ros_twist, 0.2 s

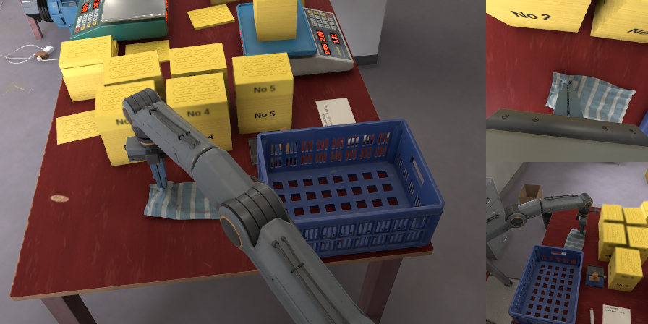R 778 428 48, 0 0 -100, 1 -100 0, 2. Camera -119 242 1082, 67 -3 -74, -10 -99 -5

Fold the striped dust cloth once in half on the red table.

twist: {linear: {x: -0.010, y: -0.035, z: 0.104}, angular: {x: 0.00, y: 0.00, z: 0.00}}
gripper: {position: 0.000}
